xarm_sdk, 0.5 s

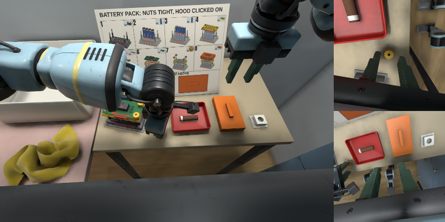R 447 -193 1021, 1 1 -100, 0 -100 -1, 35. L 400 4 843, 1 1 -100, -95 31 0, 34. Base. Head -3 58. Camera 183 -4 1297, 53 -3 -84, -5 -100 0
right.set_servo_cartesian([446.7, -193.5, 1021.4, -179.7, -0.4, 0.3])
right.set_gripper_position(272)
left.set_servo_cartesian([400.1, 4.3, 843.4, -179.8, 0.4, -108.3])
left.set_gripper_position(262)
base.move(0.0, 0.0, 0.0)
head.move(-2.9, 57.7)

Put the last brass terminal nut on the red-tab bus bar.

right.set_servo_cartesian([446.8, -193.2, 1021.1, -179.7, -0.4, 0.3])
left.set_servo_cartesian([401.5, 6.0, 832.9, -179.7, 0.4, -108.3])
left.set_gripper_position(238)
base.move(-0.1, 0.1, 0.0)
head.move(-2.9, 57.6)
